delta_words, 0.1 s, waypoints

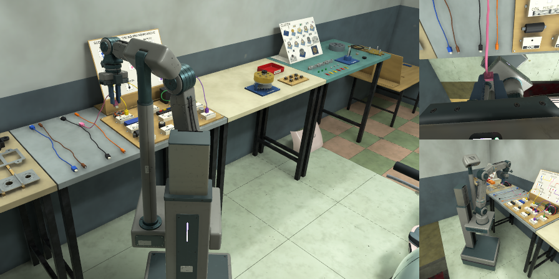R -363 703 1498, 4 98 -20, 74 11 66, 17. Base. Camera 1808, 2 50 86, 100 -4 0

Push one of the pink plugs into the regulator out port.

R right 24 up 42 away 50 tipaway 1 tipright 1 close 17 B500500500
